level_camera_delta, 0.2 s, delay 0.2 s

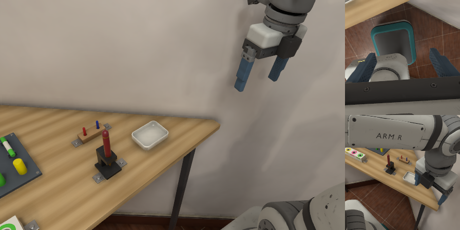R 215 281 437, 0 100 1, 87 0 48, 92. Camera 523, 7 68 73, 100 -10 0

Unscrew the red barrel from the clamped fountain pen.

R411504474500565501476
